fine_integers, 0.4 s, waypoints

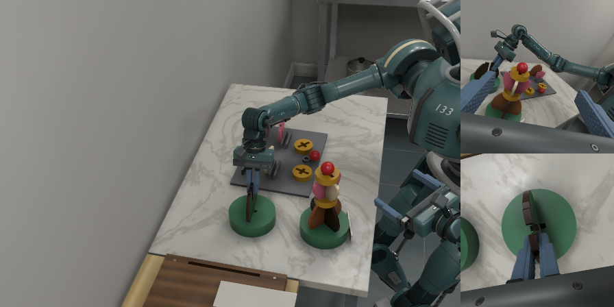R 611 -77 108, 19 31 -93, 86 -52 0, 8. L 360 256 318, 27 -96 -7, -94 -28 18, 110. Base. Camera 931 1029 1206, -18 -75 -64, -96 29 -7
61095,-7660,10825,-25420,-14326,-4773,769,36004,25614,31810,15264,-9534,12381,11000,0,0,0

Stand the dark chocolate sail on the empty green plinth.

61087,-7683,10673,-25423,-14324,-4768,2036,36031,25651,31796,15264,-9534,12380,11000,-4,-5,3
